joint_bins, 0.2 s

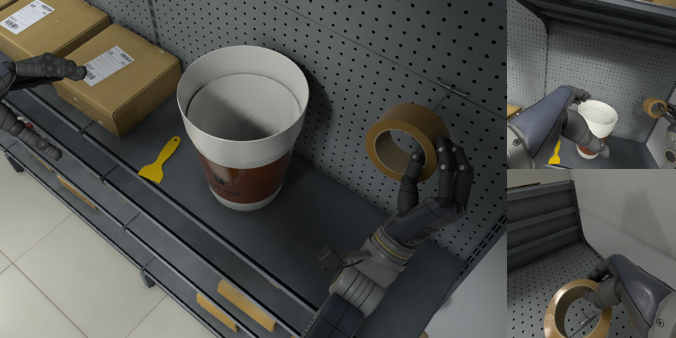R joints 9 41 -12 62 20 38 50, 707 -213 424, 77 45 45, 6 -76 65, 11, tips 15 33 125, 21 59 126, 4 59 125, -12 54 122, -28 53 109. L joints 62 66 -25 138 65 -89 81, 412 191 466, 56 -64 -52, -83 -43 -36, 96, tips 15 12 123, 21 -106 124, 4 -106 125, -13 -107 122, -28 -104 102. Torso joints 788. Camera 229 -292 972, 44 37 -82, 64 -77 0

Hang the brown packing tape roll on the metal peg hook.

124 150 127 91 128 143 133 0 128 128 128 128 128 128 128 128 128 128 128 128 128 128 128 128 128 128 128 128 128 128 255 128 128 128 128 128 128 128 128 128 128 128 128 128 128 128 128
